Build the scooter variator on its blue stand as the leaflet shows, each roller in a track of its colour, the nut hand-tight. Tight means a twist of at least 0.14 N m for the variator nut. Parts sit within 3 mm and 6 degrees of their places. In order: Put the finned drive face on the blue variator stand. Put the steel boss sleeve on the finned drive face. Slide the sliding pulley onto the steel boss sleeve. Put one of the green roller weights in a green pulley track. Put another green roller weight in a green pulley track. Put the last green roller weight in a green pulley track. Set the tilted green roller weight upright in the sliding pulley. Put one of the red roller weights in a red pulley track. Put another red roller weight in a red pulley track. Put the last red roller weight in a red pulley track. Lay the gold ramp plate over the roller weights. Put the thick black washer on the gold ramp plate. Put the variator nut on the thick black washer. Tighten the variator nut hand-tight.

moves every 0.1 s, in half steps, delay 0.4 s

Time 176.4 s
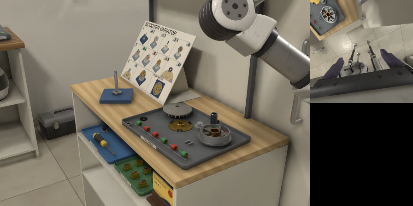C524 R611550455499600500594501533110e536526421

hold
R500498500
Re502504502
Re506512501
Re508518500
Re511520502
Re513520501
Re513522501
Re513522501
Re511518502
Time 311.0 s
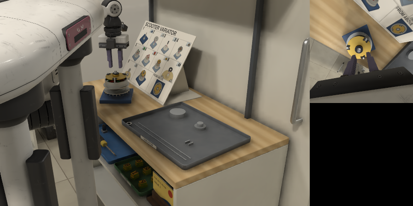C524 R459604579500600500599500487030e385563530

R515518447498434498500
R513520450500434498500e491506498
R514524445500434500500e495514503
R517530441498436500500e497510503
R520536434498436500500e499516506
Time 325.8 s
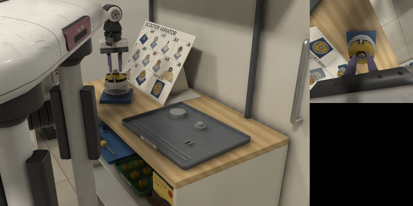C524 R457610583500600500404500471028e386558529

hold
R500498500500500500482
hold
R500500500
hold
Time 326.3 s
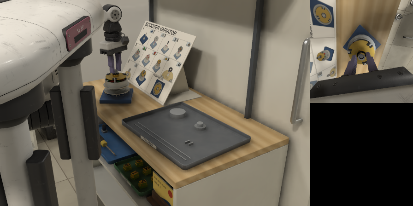C524 R457610583500600500440500420028e386559529

hold
hold
R500500500500504500500
R500500500500536500500
R500500500502578500500
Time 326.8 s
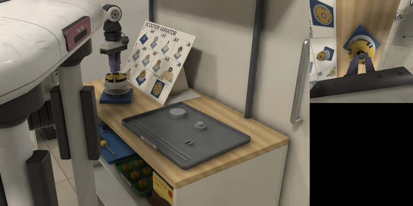C524 R457610583500600500440500420018e386559529

R500500500502604500500
R500500500502610500500
R500500500502612500500
R500502500502612500500
R500502500502612500500e498528509
R498502500502612500500
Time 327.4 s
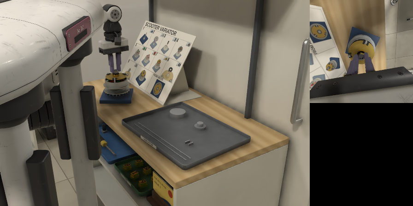C524 R457610583500600500411500455018e386561530

R498502500502612500500
R498502500502612500500
R498502500502612500500
R498502500502612500500e500494498
R498502500502612502500
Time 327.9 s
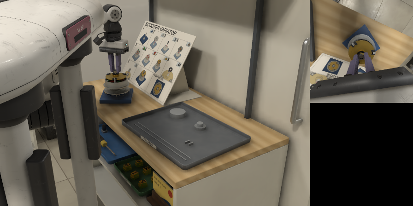C524 R457610583500600500413500550018e385567532

R498502500502612502500
R498502500502612502500
R498502500502612500500e500492498
R498502500502612500500e497484495
R498502500502610502500
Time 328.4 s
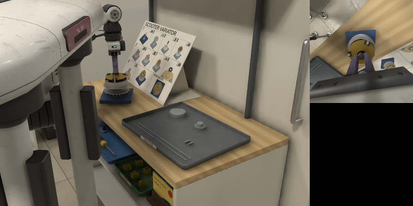C524 R457610583500600500494500600018e385569532

R498502502502610502500
R498502502502612500500
R498502502502612500500e500492498
R498502502502612500500
R498502502502612500500
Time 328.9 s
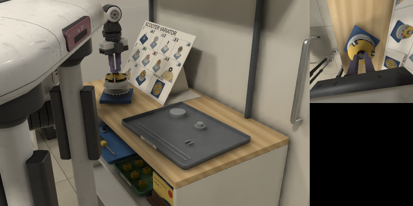C524 R457610583500600500580500560018e385569532

R498502502502610500500
R498502502502576500500
R498502502502534500500
hold
hold
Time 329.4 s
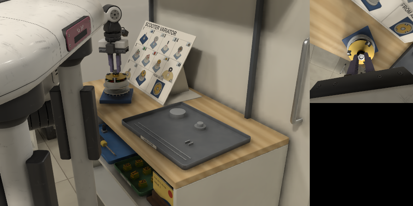C524 R457610583500600499594500465018e385570532

R498502502502498500510
hold
hold
hold
R500500500
hold
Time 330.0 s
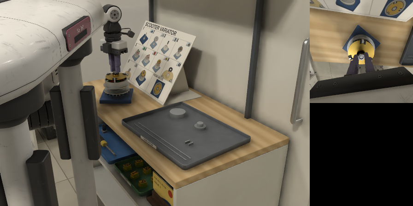C524 R457610583500600500576500435018e385571533

R502500500500496500500
R500500500500464500500
R500500500498422500500
R500500500498394500500
R502500500498386500500e501476494
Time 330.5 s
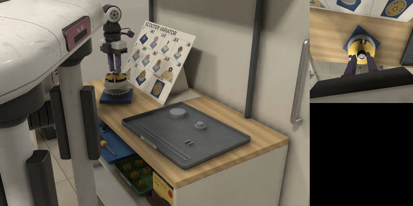C524 R457610583500600500577500436028e385571533

R500500500500386500500
R500498500500386500500
R500500500498386500500
R500500500498386498500
R500500500500388498500
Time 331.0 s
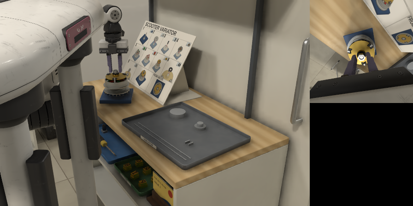C524 R457611583500600500600500507028e385568532

R500500500500388500500
R502498500498386500500
R502500500498386500500
R500500500500386498500e501484494
R500500500500386500500e498500498
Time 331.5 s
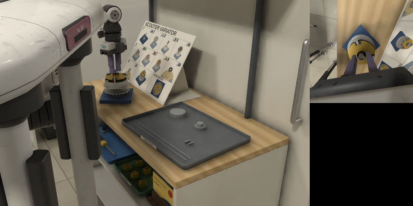C524 R457611583500600500548500588028e385563530

R500500500500386500500
R502500500498388498500e502496500
R500500500498388498500e498504500
R498500500498386500500
R498500500500386500500e498504502
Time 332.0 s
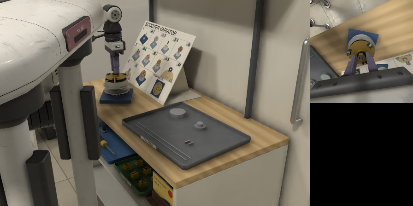C524 R457610583500600500451500587028e386558529

R500498500500386500500e498506502
R500500500498386500500
R500500500498386500500e502498500
R502500500500388500500e500504502
R500502500500388500500
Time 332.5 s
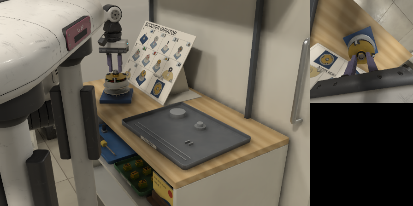C524 R457610583500600500400500506028e386558528

R500500500498386500500e500500500
R500498500498388500500e500506502
R500500500498422500500
R500500500500466500500
R500500500
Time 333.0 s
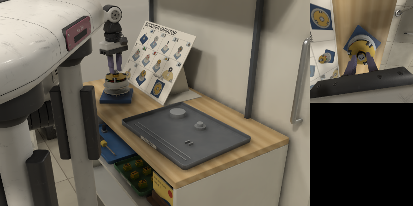C524 R457611583500600500442500419028e386558528

R500500500500500500481
hold
hold
hold
hold
hold
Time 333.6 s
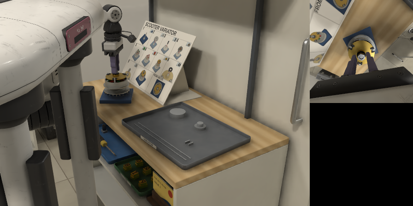C524 R457610583500600500483500401028e386558529

R500500500500502500500
R500500500502536500500
R500500500502580500500
R500500500502606500500
R500500500502612500500
R498500500502614500500
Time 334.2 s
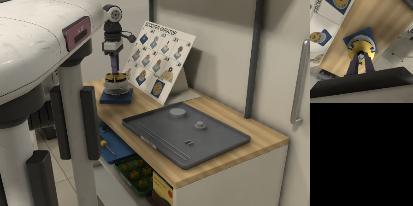C524 R457610583500600500482500402018e386558529

R498500502502614500500
R498500502502612500500
R500500502502612500500
R498500500502614500500
R498500500502614498500
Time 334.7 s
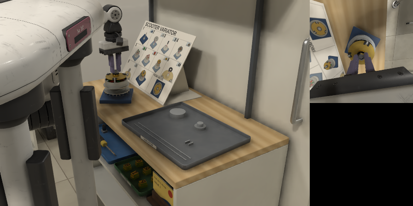C524 R457610583500600500414499449018e385563530

R498500500502614498500
R500500502502614500500
R500500502502614500500e497494497
R498502500502612500500
R498502500502612500500
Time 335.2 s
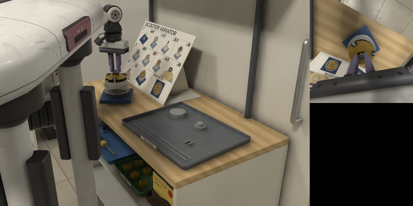C524 R457610583499600499411500545018e385568532

R498502500502614500500
R500502500502614500500e500498500
R500502500502614500500e499486496
R498502500502614500500
R498502500502614500500
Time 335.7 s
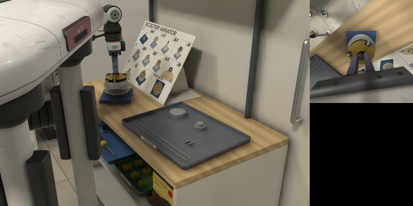C524 R457611583500600500490500599018e385569532

R498502500502612502500e500504502
R500502500502612500500e499488496
R500502500502614500500
R498502500502614500500
R498502500502614500500
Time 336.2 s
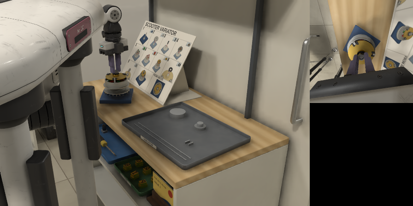C524 R457611583500600499579500561018e385570532

R498502500502610500500
R498502500502578500500
hold
hold
R498500500500500500500
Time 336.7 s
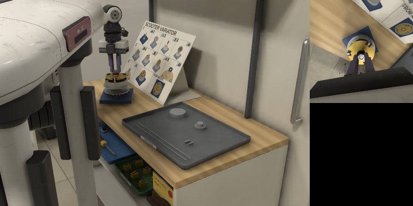C524 R457611583500600499594500466018e386570532

hold
hold
R498500500500498500510
hold
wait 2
R500500500500498500500
